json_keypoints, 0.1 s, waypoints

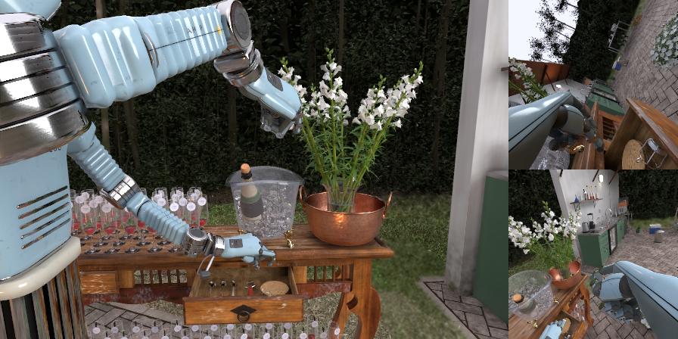R 521 59 1305, -39 61 -68, 91 36 -20, 0, tips 35 119 86, 32 167 127, 6 62 69, -10 58 62, -22 57 57. L 517 380 847, 27 50 -82, -95 3 -30, 6, tips 18 -68 127, 16 -110 128, 7 -71 79, -9 -64 70, -21 -61 63. Camera 487 -602 1342, 1 98 -18, 100 -1 -2
{"right": {"points": [567.6, -14.9, 1387.7, 511.5, 55.2, 1307.5, 529.7, 62.4, 1303.5], "thumb": [34.8, 118.6, 85.5], "index": [32.0, 166.8, 127.3], "middle": [5.9, 62.4, 69.0], "ring": [-9.5, 58.1, 62.2], "little": [-21.5, 57.4, 56.8]}, "left": {"points": [484.2, 320.4, 946.2, 504.6, 380.3, 843.4, 529.4, 379.4, 851.1], "thumb": [17.9, -67.9, 126.5], "index": [16.4, -109.5, 127.6], "middle": [6.8, -71.1, 78.7], "ring": [-9.4, -64.2, 70.1], "little": [-20.6, -60.6, 62.6]}}

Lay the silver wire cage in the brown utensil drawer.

{"right": {"points": [567.0, -14.4, 1388.0, 510.8, 55.6, 1307.7, 529.1, 62.8, 1303.7], "thumb": [34.8, 118.5, 85.5], "index": [32.1, 166.9, 127.3], "middle": [5.9, 62.8, 69.3], "ring": [-9.7, 58.3, 62.2], "little": [-20.9, 57.4, 56.5]}, "left": {"points": [433.9, 275.9, 1019.7, 478.2, 335.3, 924.5, 499.7, 332.0, 935.5], "thumb": [16.3, -68.8, 126.3], "index": [16.3, -110.0, 127.4], "middle": [7.3, -70.2, 79.1], "ring": [-9.4, -63.9, 70.8], "little": [-19.8, -60.9, 62.2]}}
